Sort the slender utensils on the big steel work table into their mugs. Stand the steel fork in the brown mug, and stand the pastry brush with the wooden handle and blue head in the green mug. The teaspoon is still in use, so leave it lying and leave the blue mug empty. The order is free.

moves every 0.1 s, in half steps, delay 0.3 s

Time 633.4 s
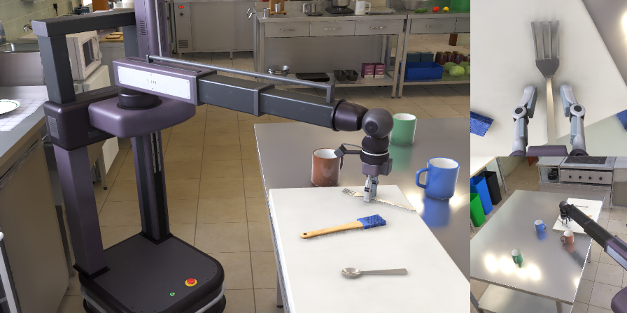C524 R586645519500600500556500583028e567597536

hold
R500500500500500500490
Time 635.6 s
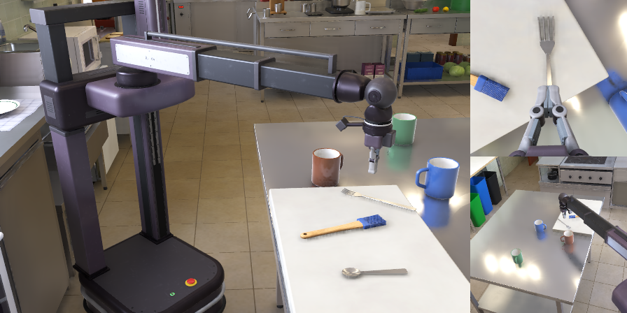C524 R586626519500600500556500583000e566577536

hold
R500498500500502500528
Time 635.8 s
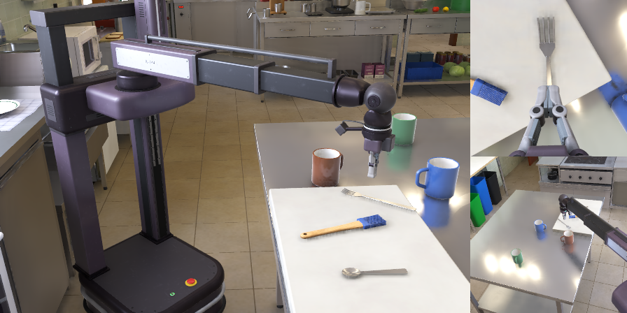C524 R586630519500600500556500583000e566580536

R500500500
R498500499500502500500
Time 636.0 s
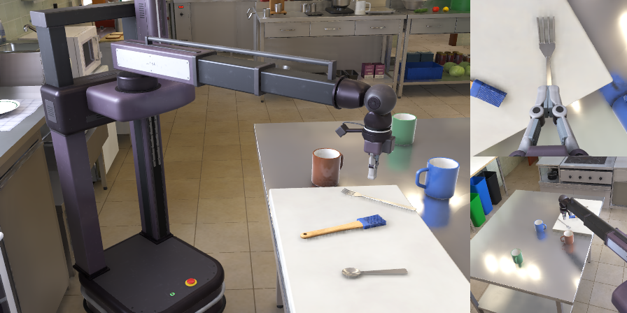C524 R586630519500600500556500583000e566581536

hold
R500500500
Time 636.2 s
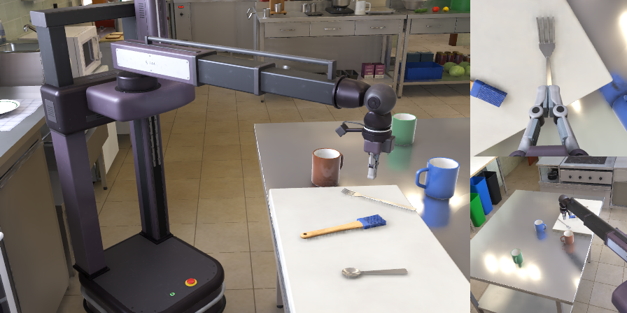C524 R586630519500600500557500582003e566581536

hold
hold
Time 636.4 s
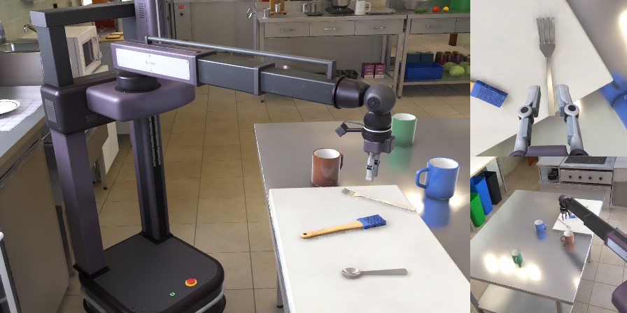C524 R585630519500600500558500582025e566581536

hold
R500504500
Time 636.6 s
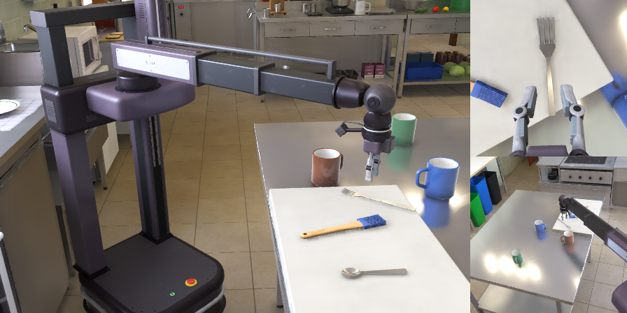C524 R585630519500600500558500582028e566581536

R500518500e500518500
R500534500e500534500
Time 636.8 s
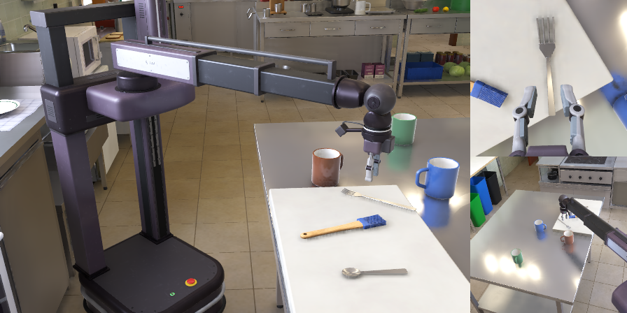C524 R585630519500600500558500582028e566581536

R500544500e500542500
R500542500e500542500
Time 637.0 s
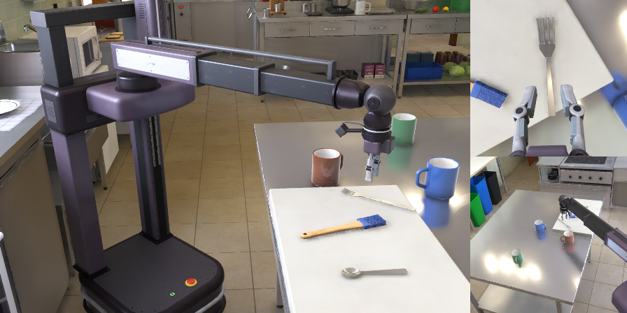C524 R585631519500600500558500582028e566582536

R500530500e500530500
hold
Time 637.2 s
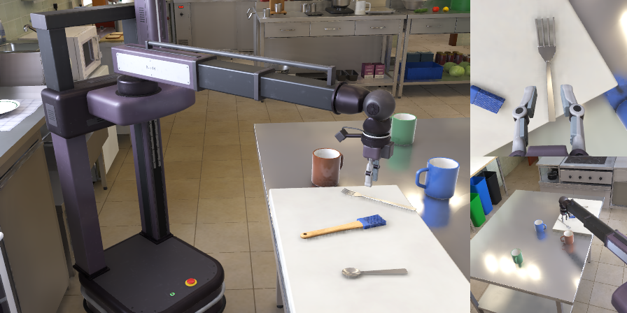C524 R585635519500600500558500582028e566585536

hold
hold
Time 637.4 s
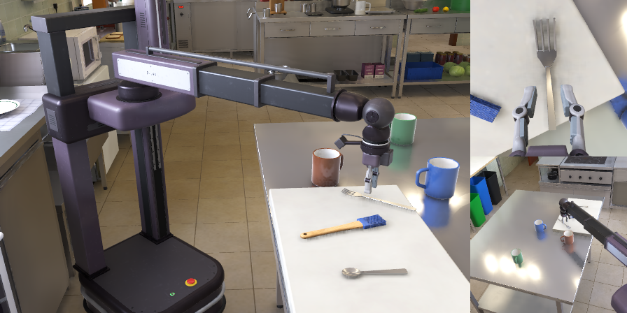C524 R585639519500600500558500582028e566590536

hold
hold
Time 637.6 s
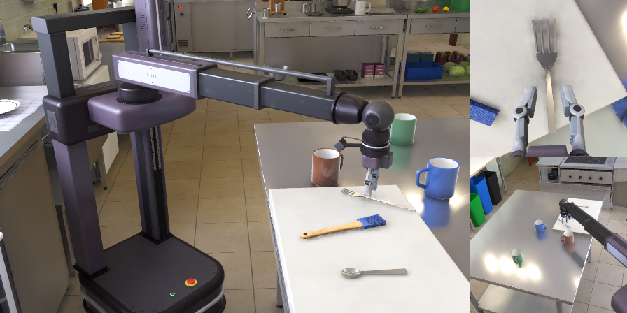C524 R585640519500600500558500582028e566591536

hold
hold
